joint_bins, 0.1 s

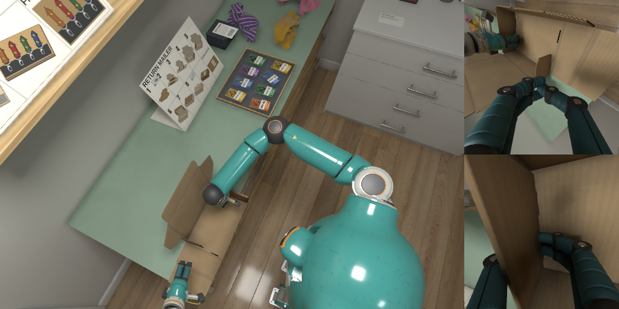R joints 91 37 -92 90 83 -87 -16, 462 -130 862, 3 -32 -95, 2 95 -32, 3, tips 0 -18 145, 12 2 140, -12 4 140. L joints 38 71 -26 116 98 -57 -37, 448 184 987, 29 -67 -68, -11 69 -72, 0, tips 0 1 143, 12 -2 146, -12 -3 145. Torso joints 485. Base. Camera 218 178 2032, 23 -37 -90, -90 -43 -5

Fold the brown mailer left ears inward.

128 128 128 128 128 128 128 0 128 128 128 128 128 128 128 128 128 119 130 130 128 135 124 113 0 128 128 128 128 128 128 128 128 128 128 128 128 128
